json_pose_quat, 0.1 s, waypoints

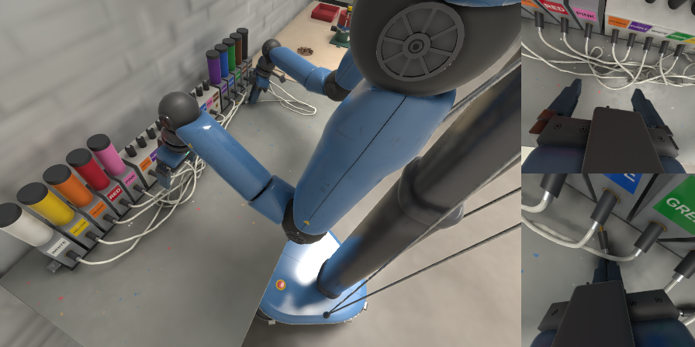R 526 -327 856, 23 22 -95, 69 -73 0, 6. L 457 204 990, 28 1 -96, 4 -100 0, 94. Base. Camera 99 460 1507, 25 -55 -80, -88 -47 5
{"right": {"position": [0.526, -0.327, 0.856], "rotation": [0.059, -0.918, -0.364, -0.148], "gripper": 0.006}, "left": {"position": [0.457, 0.204, 0.990], "rotation": [0.005, -0.990, -0.020, -0.139], "gripper": 0.094}, "base": [0.000, 0.000, 0.000]}

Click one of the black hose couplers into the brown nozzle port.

{"right": {"rotation": [0.058, -0.920, -0.360, -0.145], "gripper": 0.004}, "left": {"rotation": [0.005, -0.990, -0.020, -0.142]}, "base": [-0.001, 0.000, -0.001]}
